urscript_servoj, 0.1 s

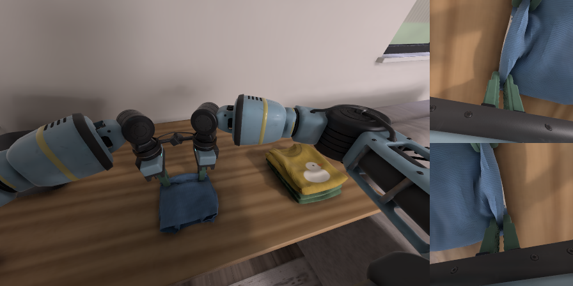R joints 128 23 -93 87 98 -81 -27, 558 -63 779, -6 15 -99, 100 -1 -6, 8. L joints 124 21 -88 84 94 -86 -27, 564 51 780, -5 -14 -99, -100 1 5, 8. Torso joints 254. Base. Head -16 38. Camera 241 -23 1166, 76 -21 -62, -27 -96 0
servoj([2.2295, 0.4046, -1.6246, 1.5140, 1.7171, -1.4222, -0.4644]) # right
rq_move(236) # right
servoj([2.1668, 0.3587, -1.5308, 1.4670, 1.6455, -1.4937, -0.4690]) # left
rq_move(235) # left
set_torso([0.254])
set_base([0.000, 0.000, 0.0000])
set_head([-0.2748, 0.6685])

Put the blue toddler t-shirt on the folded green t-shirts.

servoj([2.2228, 0.4035, -1.6304, 1.5130, 1.7148, -1.4210, -0.4664]) # right
rq_move(243) # right
servoj([2.1573, 0.3568, -1.5387, 1.4650, 1.6427, -1.4909, -0.4700]) # left
rq_move(245) # left
